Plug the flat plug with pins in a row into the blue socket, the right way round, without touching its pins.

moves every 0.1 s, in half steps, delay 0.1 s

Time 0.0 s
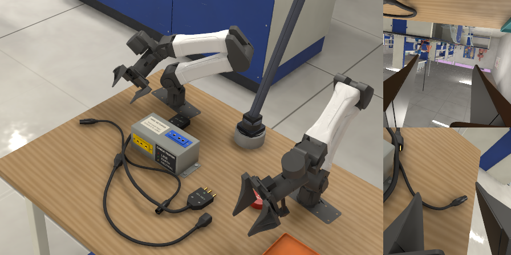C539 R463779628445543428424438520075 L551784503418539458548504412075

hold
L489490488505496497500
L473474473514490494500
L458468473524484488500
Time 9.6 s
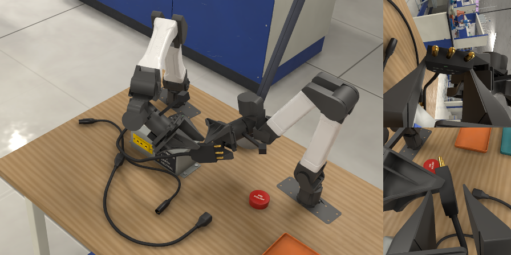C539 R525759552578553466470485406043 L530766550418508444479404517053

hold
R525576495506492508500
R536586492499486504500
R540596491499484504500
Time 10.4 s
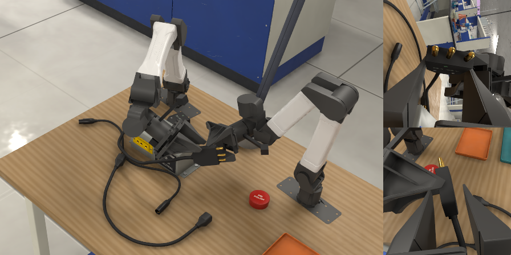C539 R527761551582546466472482406043 L531767549420508441477405518053

R536604505
hold
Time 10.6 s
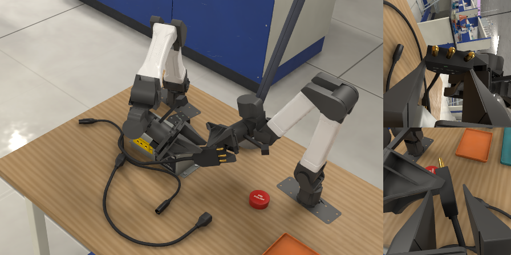C539 R527761551583545467472481406043 L532768549420508440476405519053

hold
R538614492512490529500
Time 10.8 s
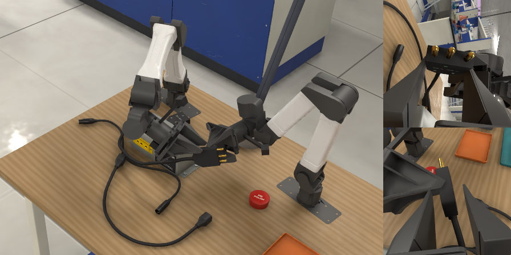C539 R527761551583544466472480406043 L532768549420508440476405519053

R542624479509488534500
R547634476510486536500
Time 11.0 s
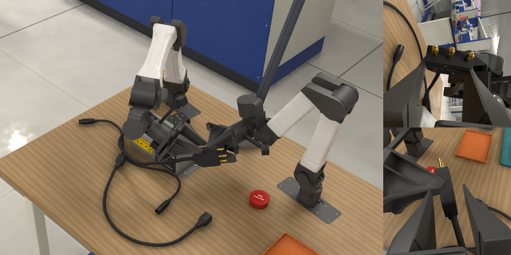C539 R527762550583544466472480406043 L532768549420509440476405519053

R549640477509486538500
R544638484512488537500
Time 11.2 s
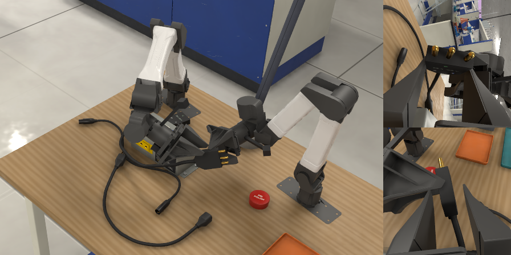C539 R529763549584544468475479406043 L533769547422509438474405519053

R541638489
R540636491
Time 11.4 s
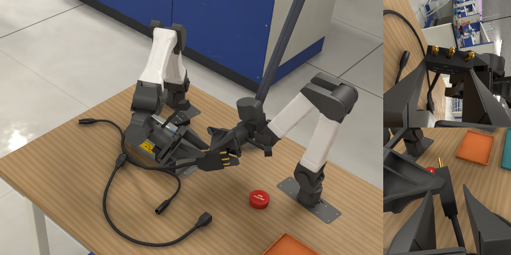C539 R529763548584544468476478405043 L534769547423509437473406519053

hold
hold
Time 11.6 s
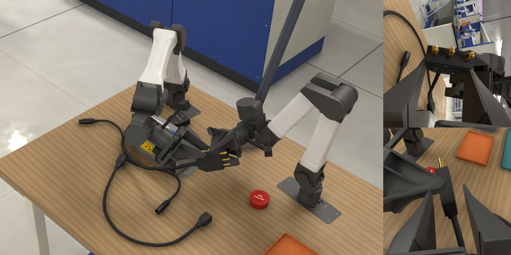C539 R529763548584544468476478405043 L534770547423509437473406520053

hold
R529600494512494529500 L470484531502520501500
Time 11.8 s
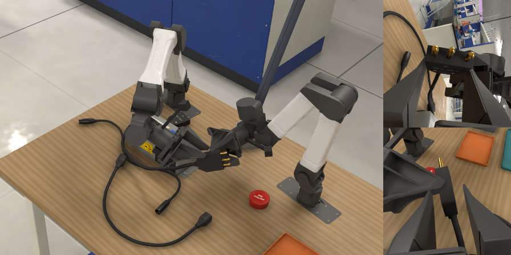C539 R529763548584544468476478405043 L534770547423509437473406520053

R520568497509496519500 L488498513497508495500
R510534501503498509500 L493502510496506493500
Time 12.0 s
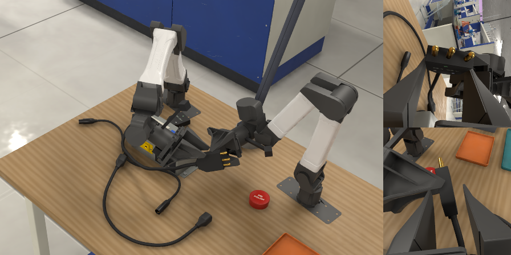C539 R529763548584544468476478405043 L534770547423509436473406520053

R501506504501498502500
R493506508504496501500
R486512512506492500500
R481514515506490500500
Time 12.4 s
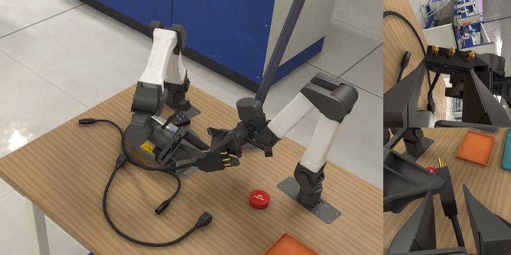C539 R529763548585543468476478406043 L534770546424509436472406519053

R478518510506490500500 L491500510
R484534506507492498500
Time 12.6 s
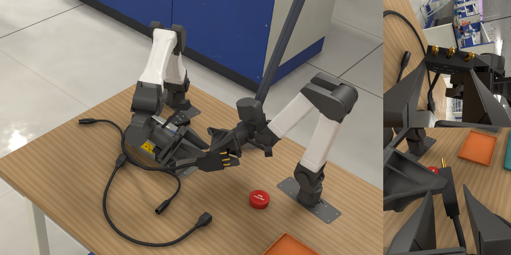C539 R528763549585544470478478405043 L534770546424509436472406519053

R490548497509494498500
R502556488506498500500
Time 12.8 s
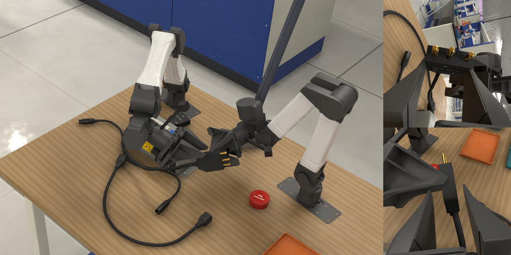C539 R527764549585544472480479404043 L534770546423509436472406519053

R511554478503502503500
R521526479496502505500
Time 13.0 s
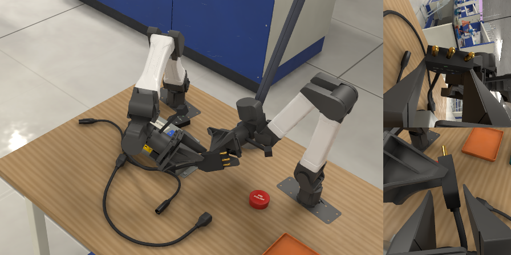C539 R527768549586544474480481404043 L534770546423509436472406519053

R526502483491502508500
R533500489
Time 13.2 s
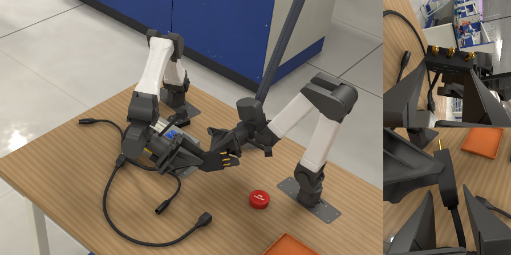C539 R527769548586544473480481404043 L534770546423509436472406519053

R531496495
R523496499
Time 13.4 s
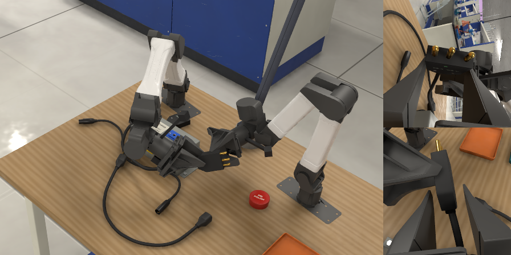C539 R529770547585545473481480404043 L534770546423509436472406519053

R516494501496502505500
hold
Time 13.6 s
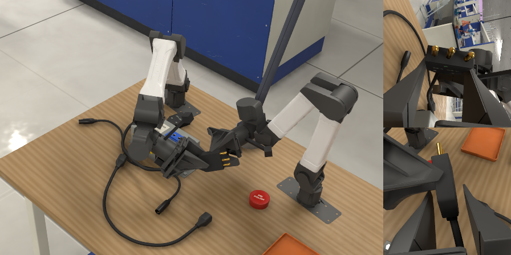C539 R531771547585545474481480404043 L534770547423509436472406519053

hold
R510488503497500503500
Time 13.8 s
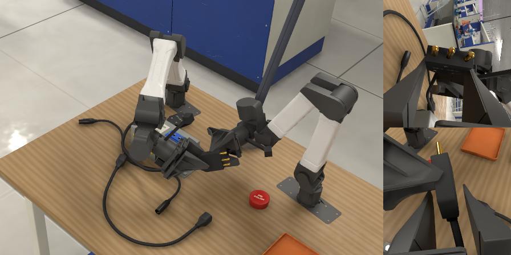C539 R531771547585545473480480404043 L534770547423509436472406519053

R512488503
R512488503497500503460
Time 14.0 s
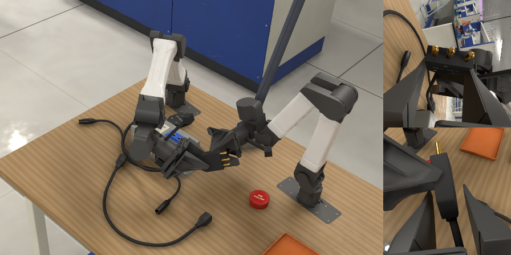C539 R531771547585545473480480404043 L534770547423509436472406519053

R512488503497500503460
R512488503497500503464
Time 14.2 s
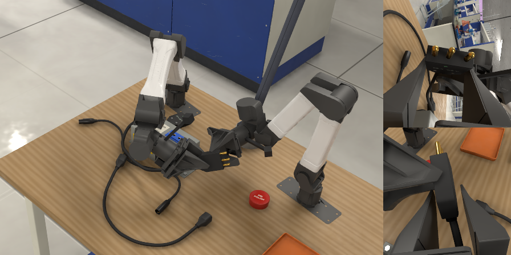C539 R532771547585545473480480404026 L534770547423509436472406519053

R511488505
hold
R509484505496498501500 L494500507495504494500
R509480505496498499500 L496500505497504497516
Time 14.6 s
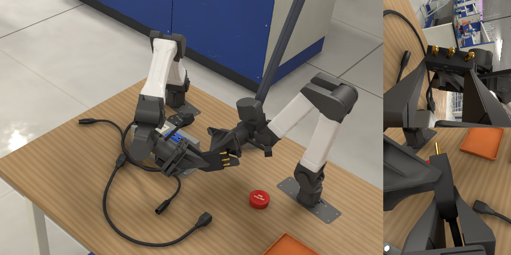C539 R532771547585545473480480404019 L534770547423509436473406519053

hold
R509478505
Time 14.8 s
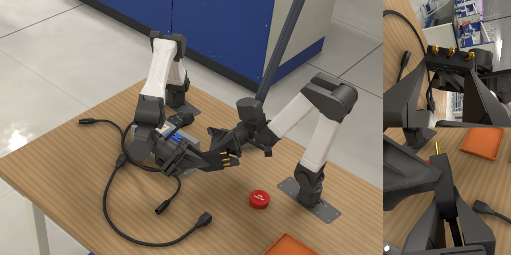C539 R531771547585545473480480404019 L534770547423509436472406520064

hold
L502500507
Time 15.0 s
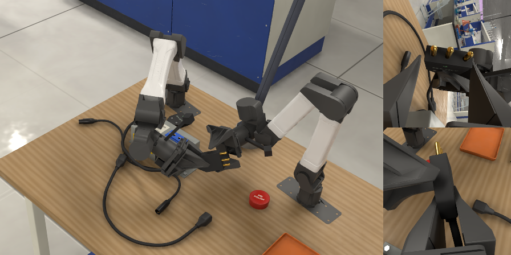C539 R531771547585545473480480404019 L534770547423509436472406520069

L536500519496504501500
R506478508494498498500 L575494529491508503500
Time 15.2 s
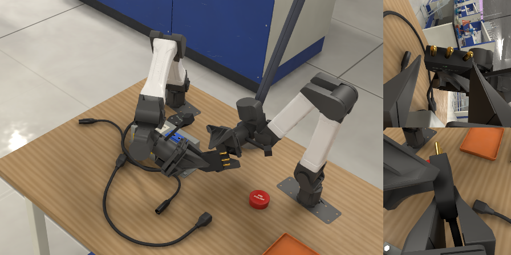C539 R531771547585545473480480404019 L534770547423509436472406520069

R494478527482492505500 L603482525488510507500
R481476551469484512500 L618470497487506509500
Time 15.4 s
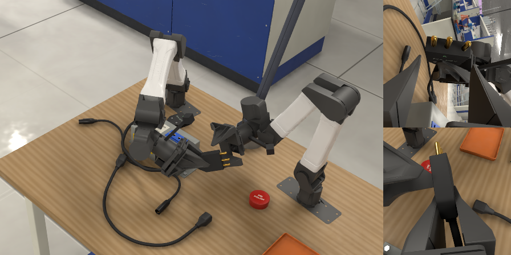C539 R531771547585545473480480404019 L538769551420508441474406522069

R467472569457478518500 L605466456493496510500
R456464583448474522500 L584470429499488510500
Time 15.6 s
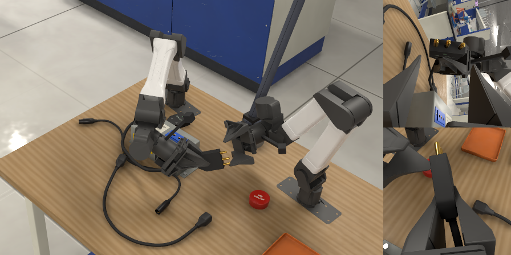C539 R531772549585546473483475405019 L545767552417505445479405523069

R447460587443474525500 L549468421510488509500
R450460591440474526500 L514464425521494508500
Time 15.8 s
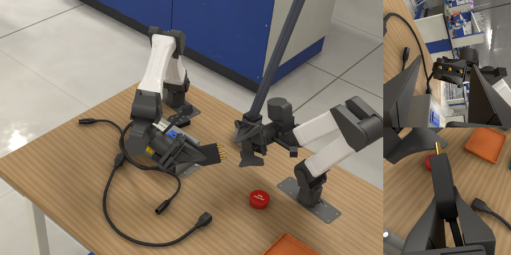C539 R527770553584547472489464407019 L551764547417503444484403518069

R456464593442472527500 L485456423530500505500
R462470593444470527500 L466446425537508503500
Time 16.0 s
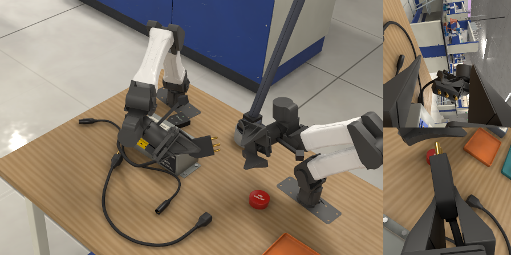C539 R523768558582548470496452413019 L554762540420503439487402513069

R464474587444470527500 L462444426542510500500
R467478582443470529500 L468458426543510494500
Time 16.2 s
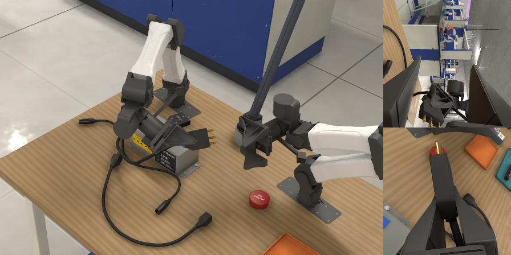C539 R520765563581549468504441419019 L553755533422504437492400503069

R468482578445470530500 L479484431547508489500
R474484574445470530500 L490502435554506487500
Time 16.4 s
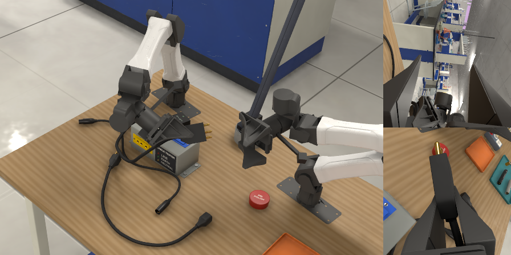C539 R518764568580550467513432427019 L551750525424508436494400494069

R476484568445470530500 L501514446559502490500
R480488567447468530500 L511522457562498495500
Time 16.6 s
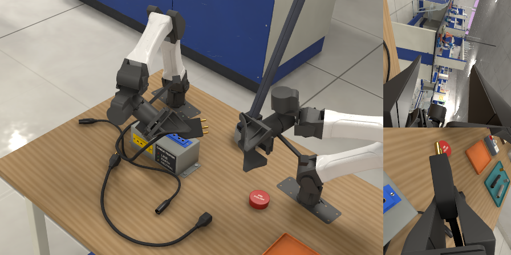C539 R516763572578552466521426437019 L552747519426515435494401484069

R481488563447468532500 L512530468563494500500
R485488558447468532500 L514536475564490502500
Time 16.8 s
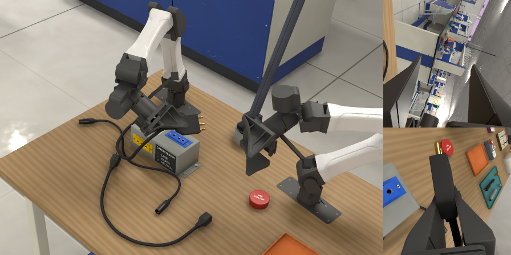C539 R514763576577553465530421447019 L553746514428521434497404473069

R485488556445466532500 L513540479565486505500
R487490552445466532500 L514540481565482507500
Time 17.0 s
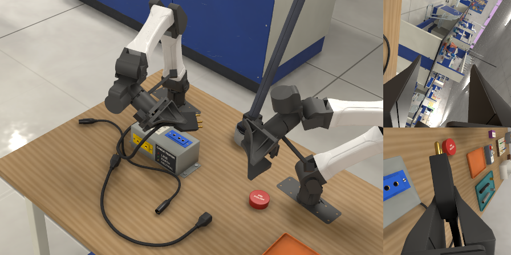C539 R513763579575555464539418458019 L554748510430528434500408461069

R486492548445466532500 L512540487564482509500
R486494546446466534500 L513540491564480509500
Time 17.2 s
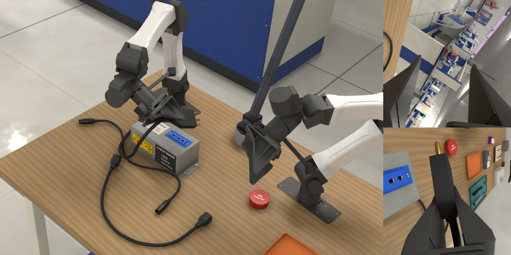C539 R512763582574556463548417470019 L556749507434535434504414450069

R486494542446466534500 L514538496564478511500
R487492538446466534500 L515534498563478513500
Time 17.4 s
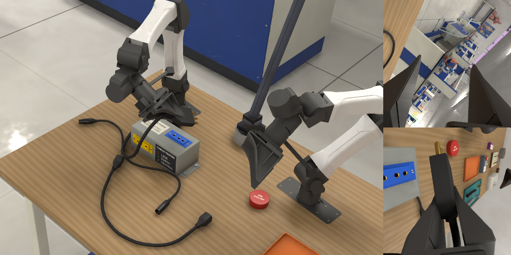C539 R511763585573557462555418482019 L557752505437543435509421439069

R486492533448464535500 L516530501562476514500
R484492533448464535500 L516528503562474516500
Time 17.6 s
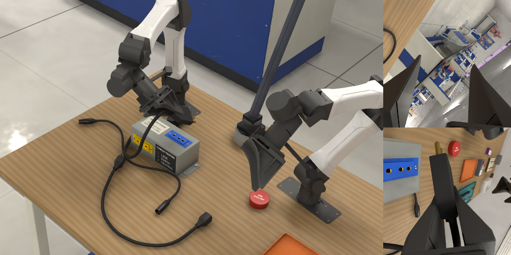C539 R510762587571558461562422495019 L558753504440549436516429431069

R483492530450464535500 L514526508562474516500
R483492528448464535500 L514522510561472518500
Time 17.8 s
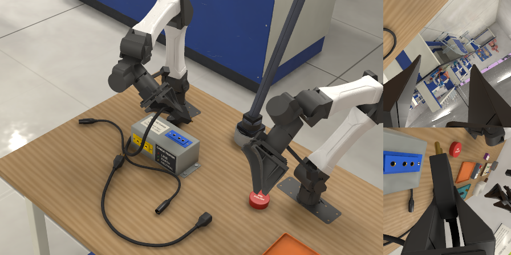C539 R509762588569560460568427508019 L560755502443555438524439424069

R484490526447464537500 L513518512559472520500
R484490525447462537500 L513516512558470522500
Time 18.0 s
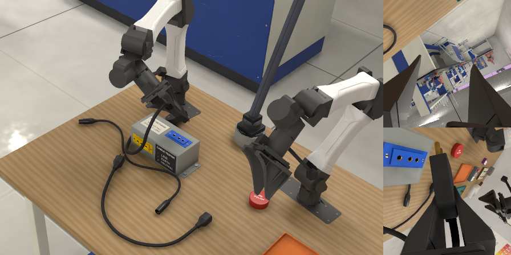C539 R508762590568561459572433519019 L561757502446560441531450420069

R484490525449462537500 L514512515558470522500
R482490524449462537500 L512510514558468523500
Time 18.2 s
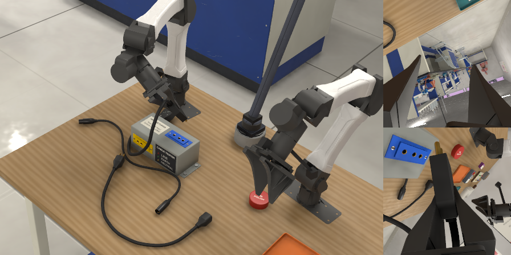C539 R507762592566562458575442532019 L563758501448564444540460417069

R483490522451462538500 L512504514556468523500
R483488522451462538500 L511502514552468522500
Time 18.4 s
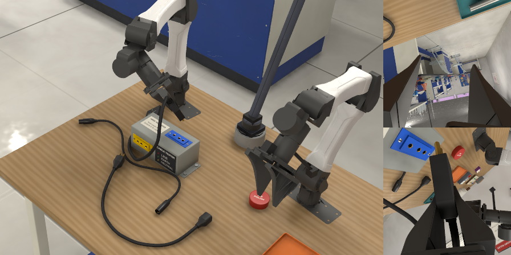C539 R505761593564563456577452543019 L564758500449568447549472417069

R485488521453462538500 L509500513546472520500
R484488520455462539500 L507498512540476518500
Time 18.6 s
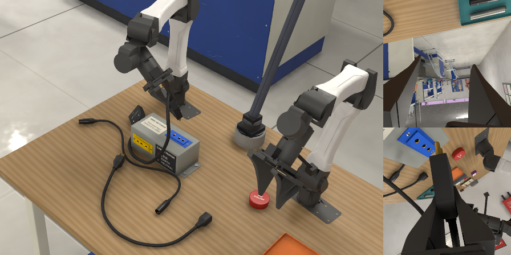C539 R504761594562564455576463553019 L566759500450571450556483419069

R485488521458464537500 L505496510535480517500
R485488514460466536500 L503494509527482514500
